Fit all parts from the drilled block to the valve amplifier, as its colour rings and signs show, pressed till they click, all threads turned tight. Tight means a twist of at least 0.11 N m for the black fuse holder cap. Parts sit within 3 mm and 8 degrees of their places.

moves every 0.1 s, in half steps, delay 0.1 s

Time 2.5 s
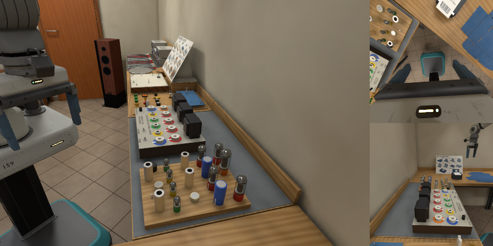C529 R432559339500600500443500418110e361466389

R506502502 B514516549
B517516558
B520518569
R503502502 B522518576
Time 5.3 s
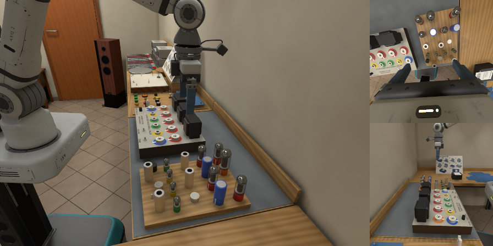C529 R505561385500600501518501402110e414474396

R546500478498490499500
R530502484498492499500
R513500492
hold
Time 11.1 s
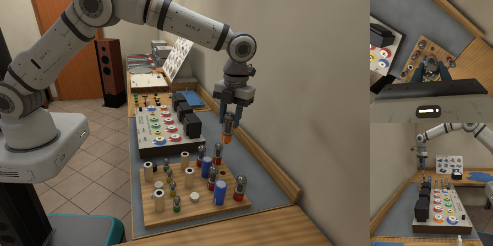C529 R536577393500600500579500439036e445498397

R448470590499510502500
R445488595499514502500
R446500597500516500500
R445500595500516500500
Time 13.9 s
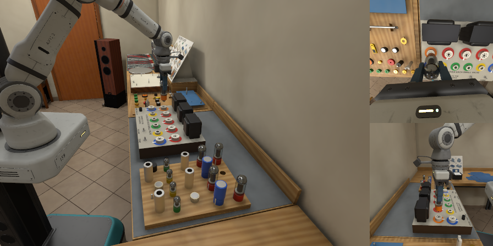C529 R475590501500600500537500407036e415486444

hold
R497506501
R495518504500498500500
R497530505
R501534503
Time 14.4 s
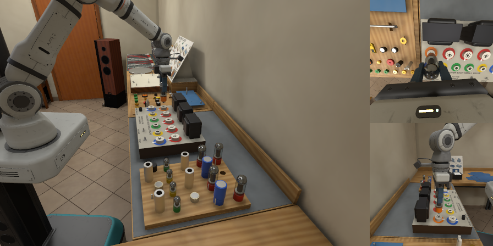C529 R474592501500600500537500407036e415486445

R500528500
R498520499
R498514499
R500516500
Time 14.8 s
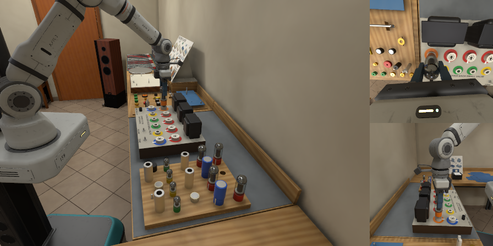C529 R474598501500600500537500407036e417488446

R502518501
R500518500
R500524500
R500528500
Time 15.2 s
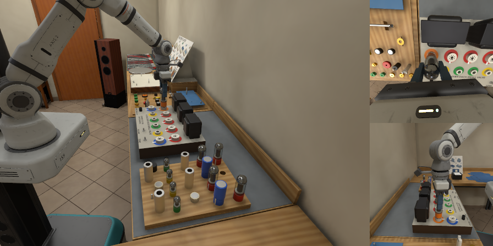C529 R474599501500600500537500407036e418489447

R500524500
hold
hold
R500508500
R500498500
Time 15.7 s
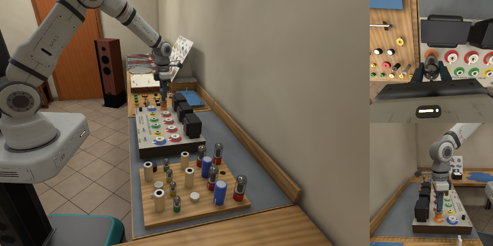C529 R474600501500600500537500407036e418490447

R500496500
hold
hold
R500496500500500500512
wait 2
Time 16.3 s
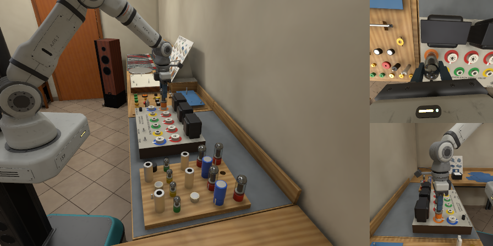C529 R474600501500600500537500407036e418489447

hold
hold
hold
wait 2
R500476500
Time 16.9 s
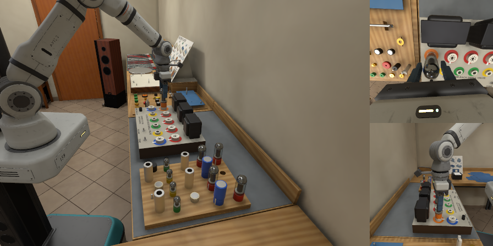C529 R474600501500600500537500407048e417489447

R500450500
R498424499
R500412493
R513412470
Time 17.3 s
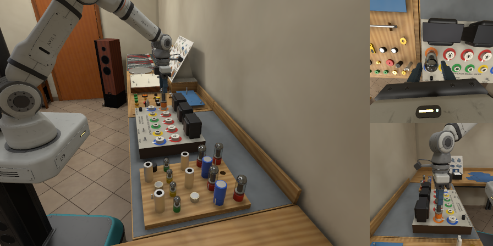C529 R474590501500600500537500407048e415486444

R526428440499502502500
R537456414499514502500
R543480401500524500494
R544494397498530499500
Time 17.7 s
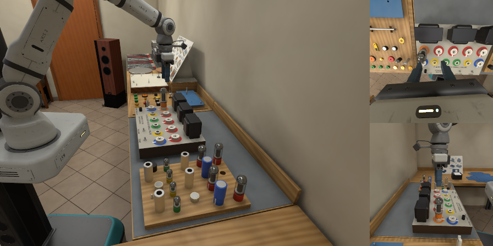C529 R479575490500600500534500406048e412480436

R544498397498532499500
R545502398500532500500
R545502398500532500500
R544500397500532500500
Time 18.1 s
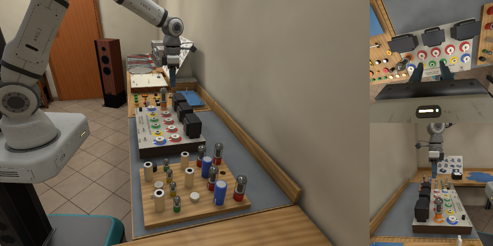C529 R489575468500600500512500401042e414478426

R544498397498532499500
R544498397498532499500
R545500398498532499500
R545504398500532500500
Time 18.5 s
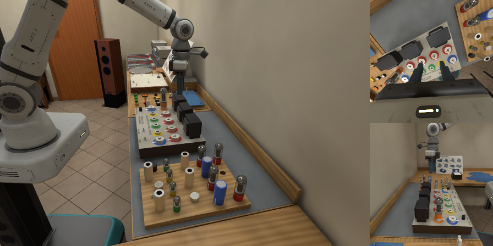C529 R498575446500600500488500401042e417478418

R545508398500532500500
R544516399500530500500
R543522401497528501500
R541536404497524501500
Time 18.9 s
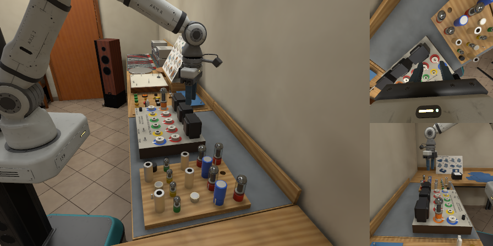C529 R508576424500600501465501406042e423480410

R539550411498516499500
R532566425500508500500
R525576442
R516574465
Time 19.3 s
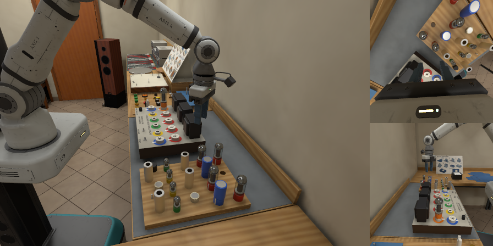C529 R516587405500600500453500412042e433486403

R508562481
R503542492
R501526498
hold
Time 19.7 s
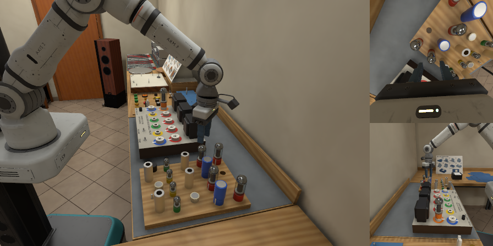C529 R519600400499600500453500412042e439492400

hold
R498498499
hold
R500500500
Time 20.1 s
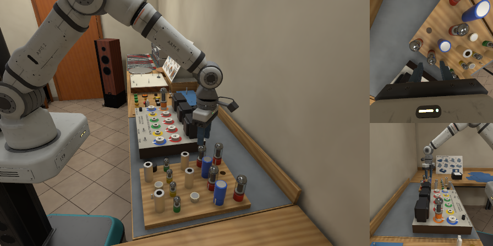C529 R519602400500600500453500412042e440493400

hold
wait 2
R497518501
R496536502
R499554502
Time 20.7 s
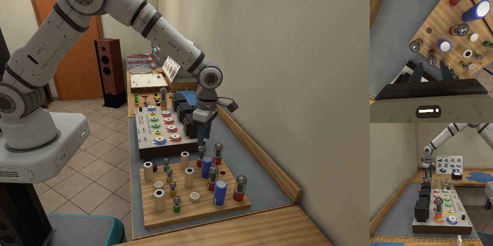C529 R519603400500600500453500412042e440493400

R502558501
R500552500
R498538499
R500518500
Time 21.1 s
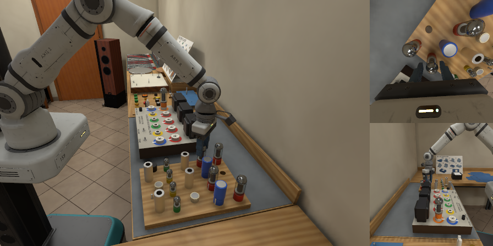C529 R519614400499600500453500412042e445498400

R500506500
hold
R498500499501500498460
R498500499501500498460
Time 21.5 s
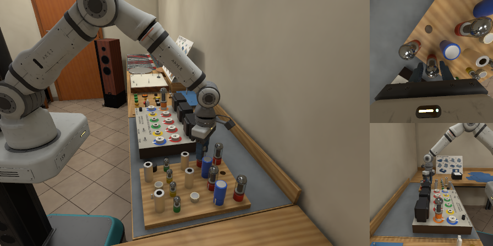C529 R519617400500600500453500412042e446499400

R500498500500500500460
R500498500500500500460
hold
hold
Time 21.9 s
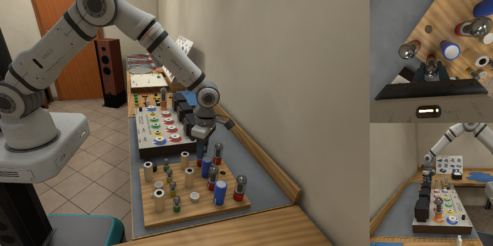C529 R519617400500600500453500412030e446499400

hold
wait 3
R499476502
R499450502
R499420502
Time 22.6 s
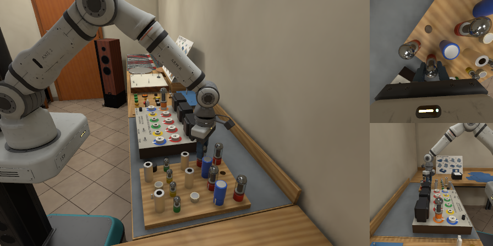C529 R518615400500600500453500412029e445498400

R499404502
R494394508
R489390519
R482394536499498502500
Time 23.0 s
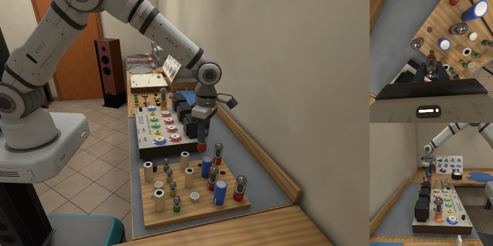C529 R518596401500600500453501412029e437490401

R474406552499494502500
R465428573500488500500
R458448587500480500500
R454470597500476500500
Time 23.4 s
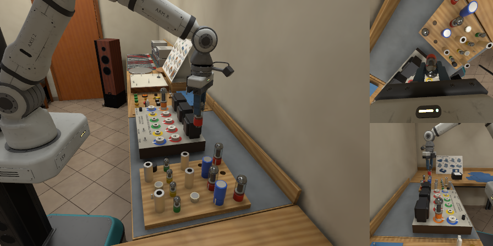C529 R513576412500600500457500410029e426482405

R453486601500474500500
R452496603502474501500
R450500602502474501500
R452500603500474500500
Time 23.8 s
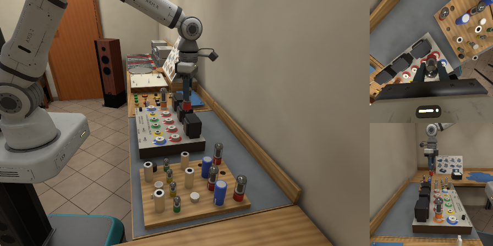C529 R503572433500600500475500403029e418477413

R452500603500474500500
R452504603502474501500
R450508602502474501500
R451516600500474500500
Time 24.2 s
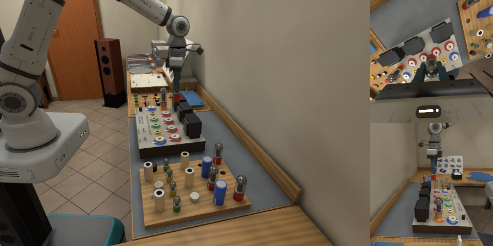C529 R492573455500600500494500400029e414476420

R452526598500476500500
R459544588502486501500
R467558574
R478564550
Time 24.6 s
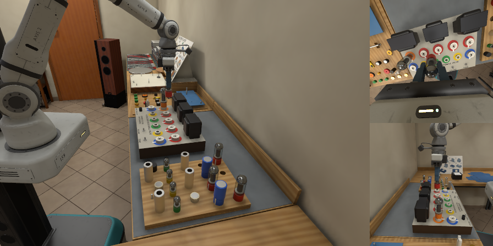C529 R482579476500600499510499400029e412478429

R486560527
R494544508
R499526502
R500512500
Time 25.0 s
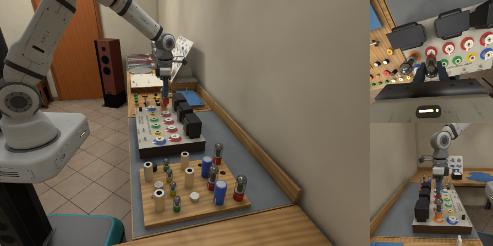C529 R479591483500600500510500400029e415482435

hold
hold
hold
hold
R500508500
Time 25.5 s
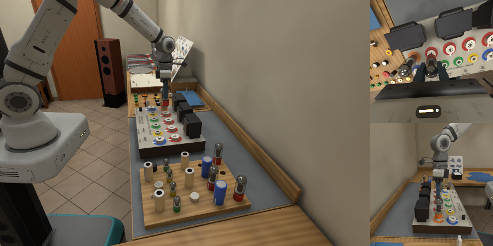C529 R479593483500600500510500400029e416482436

R500518500
R500528500
R500532500
R500528500
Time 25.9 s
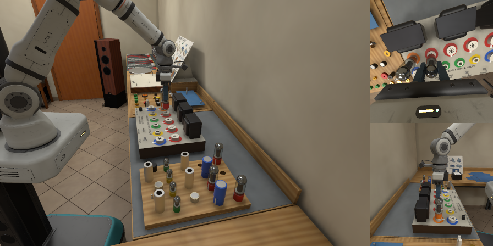C529 R479597483500600500510500400029e417484437

R500520500
R500516500
R500516500
R500518500
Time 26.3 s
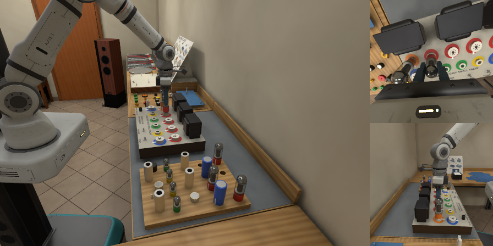C529 R479601483500600500510500400029e419485438

R500520500
R500524500
R500528500
R500522500
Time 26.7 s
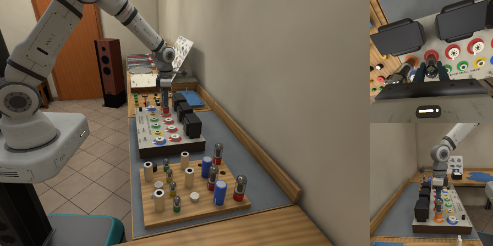C529 R479603483500600500510500400029e420486439

hold
hold
R500510500
R500498500
R500496500
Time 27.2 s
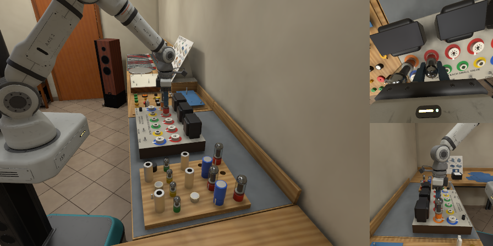C529 R479603483500600500510500400029e420486439

hold
hold
R500496500500500500512
hold
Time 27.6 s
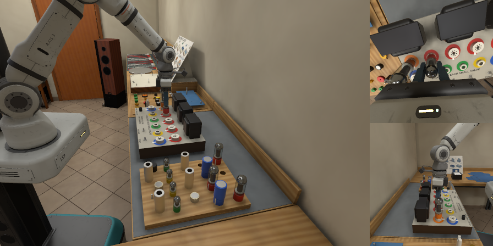C529 R479603483500600500510500400029e420486439

hold
hold
hold
hold
R498478499
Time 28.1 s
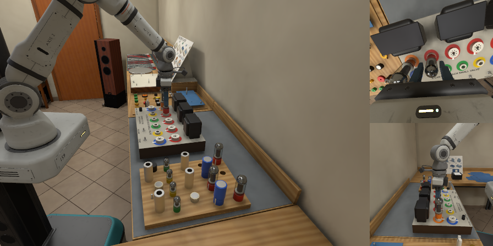C529 R479602483500600500510500400041e420486439

R498452499
R498426499
R501414496
R512414472
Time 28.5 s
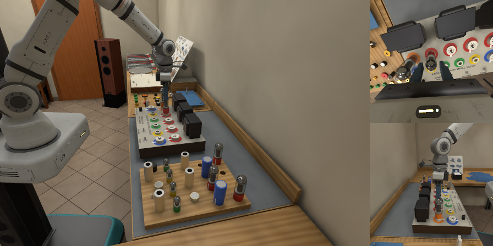C529 R479593483500600500510500400041e416483436

R524426444500498500500
R534454419500490500500
R540478406497482501500
R541494400497476501500
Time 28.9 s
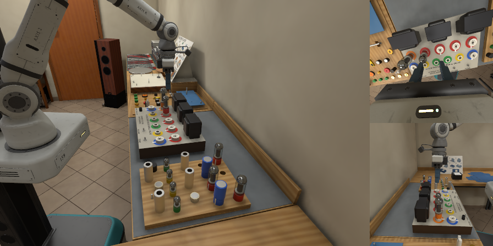C529 R483578472500600501513501401041e412477428

R543498398500474500500
R543500398500472500500
R543500398500472500500
R541500400498472499500
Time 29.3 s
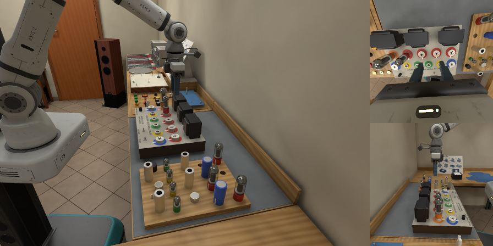C529 R492577451500600500531500405041e415476419

R541500400498474499500
R541500400500474500500
R543500398500474500500
R544498399498472499500
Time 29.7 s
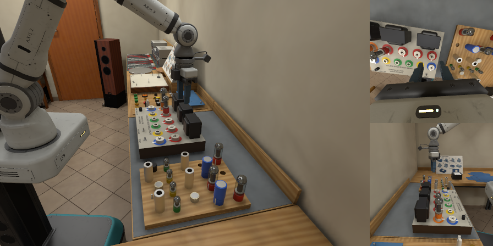C529 R501577429500600501549501413041e419478411

R541500400498472499500
R541504400498472499500
R543508398500474500500
R543514401499474502500
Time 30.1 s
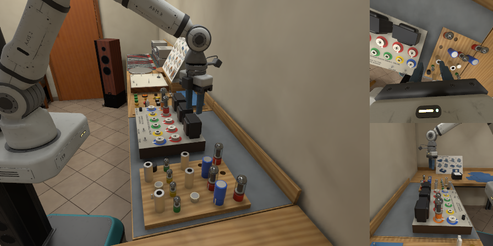C529 R511578408500600500566500425041e425481403

R542520403497474501500
R541530404498480499500
R537542409501488498500
R534558422500494500500
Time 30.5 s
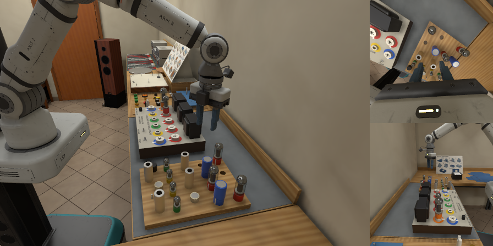C529 R520582387500600500578500438041e434487395

R527568439
R517566461
R507556478
R503538492
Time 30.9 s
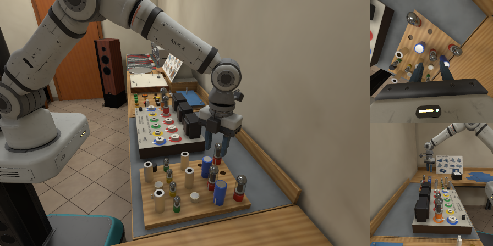C529 R526595373499600500580501440041e442497388

R501524498
hold
R500502500
hold
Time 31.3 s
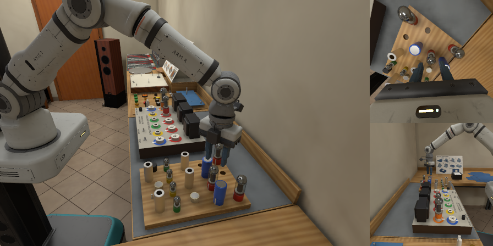C529 R526601372500600500580500440041e445499387

hold
hold
R497518501
R497538501
R498554499
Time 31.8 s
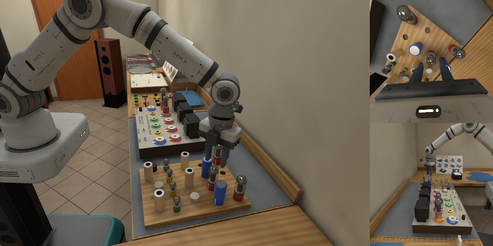C529 R526604372500600500580500440041e445500387

R498558499
R500552500
R500538500
R500520500
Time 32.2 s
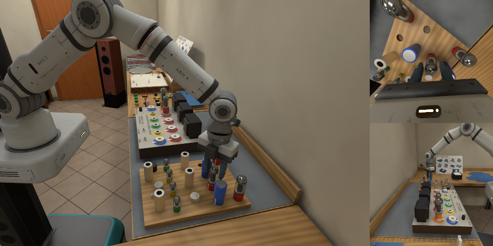C529 R526615372500600500580500440041e449505386

hold
hold
R500500500501500498460
hold
R500498500500500500500
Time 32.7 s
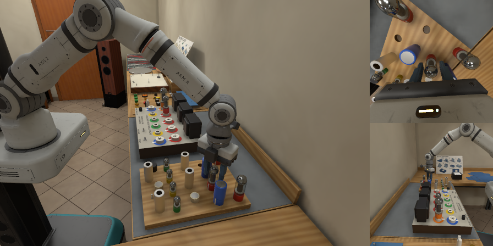C529 R526617372500600500580500440040e449506386

hold
hold
hold
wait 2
R498476499
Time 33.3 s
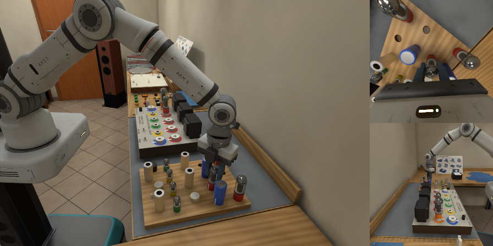C529 R526617372500600500580500440029e449506386

R498450499
R497420501
R499406502
R498392503
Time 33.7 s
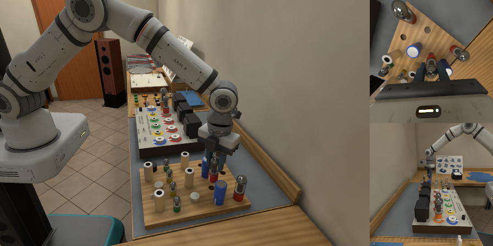C529 R526605372500600500580500440029e446501386

R493390510
R485394529
R477406552
R467428574500504500500
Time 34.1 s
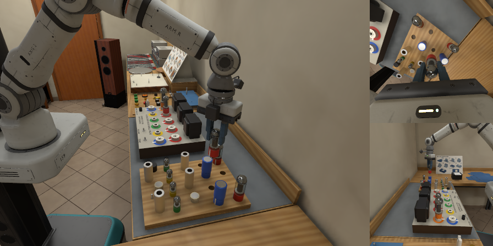C529 R524582376500600500580500440029e438492389

R459450588500510500500
R455472598500514500500
R453484601500514500500
R453494601502514501500
